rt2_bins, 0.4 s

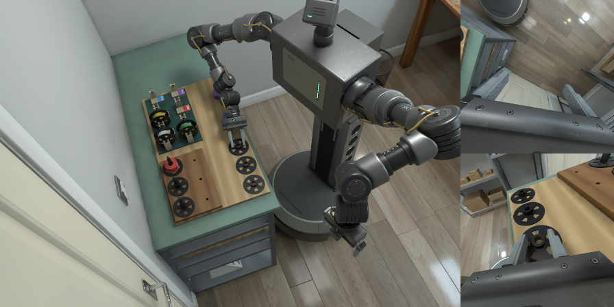R 357 -159 42, 43 76 -50, 87 -49 0, 41. L 438 490 365, 0 0 -100, 0 100 0, 110. Base. Camera 834 691 1500, -24 -48 -84, -79 60 -12

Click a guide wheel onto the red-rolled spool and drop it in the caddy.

0 127 128 127 127 129 128 223 128 128 128 128 128 128 0 128 128 128
